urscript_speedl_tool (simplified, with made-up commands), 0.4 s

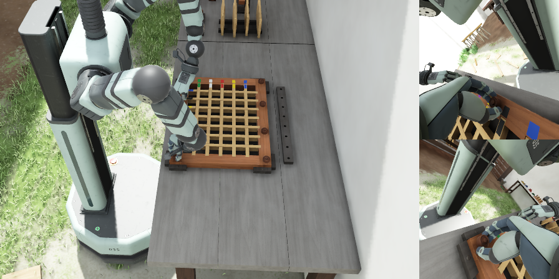R -107 1120 896, -11 99 -4, -40 -1 91, 18, tips 12 23 104, 20 55 105, 5 53 104, -8 35 50. L -100 1116 1162, 0 100 2, 45 -2 89, 18, tips 13 -23 105, 21 -55 106, 5 -54 105, -9 -36 47. Base. Camera 1160, 1 76 65, 100 -1 0

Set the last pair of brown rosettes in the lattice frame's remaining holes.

right: speedl(in_tool([-0.002, -0.002, 0.006, 0.00, 0.00, 0.00]), a=5)
right: rq_move(184)
right: set_thumb([0.001, -0.009, 0.000])
right: set_index([0.001, 0.005, 0.001])
right: set_middle([0.000, 0.008, 0.000])
right: set_ring([0.000, 0.000, 0.000])
left: speedl(in_tool([0.000, -0.002, 0.004, 0.00, 0.00, 0.00]), a=5)
left: rq_move(185)
left: set_thumb([0.000, 0.009, 0.000])
left: set_index([-0.003, -0.005, 0.000])
left: set_middle([0.000, -0.008, 0.001])
left: set_ring([0.000, 0.000, 0.000])
set_base([0.000, 0.000, 0.000])
